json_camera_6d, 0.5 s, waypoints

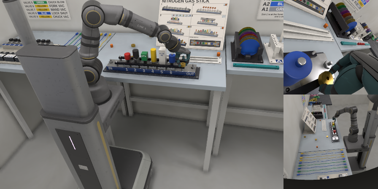R 211 -154 1117, 9 78 61, 96 -22 15, 12, tips 12 22 104, 12 56 105, 6 38 53. Base. Camera 1509, -9 -78 -62
{"arm": {"position": [0.211, -0.154, 1.117], "rotation": [-0.250, -0.580, 0.776, 0.965, -0.219, 0.147], "gripper": 0.012, "thumb": [0.012, 0.022, 0.104], "index": [0.012, 0.056, 0.105], "middle": [0.006, 0.038, 0.053]}, "base": [0.000, 0.000, 0.000]}

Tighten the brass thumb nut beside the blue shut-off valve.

{"arm": {"position": [0.210, -0.157, 1.118], "rotation": [0.372, -0.601, 0.707, 0.924, 0.164, -0.347], "gripper": 0.000, "thumb": [0.018, 0.053, 0.091], "index": [0.019, 0.024, 0.090], "middle": [0.006, 0.038, 0.053]}, "base": [0.000, 0.000, 0.000]}
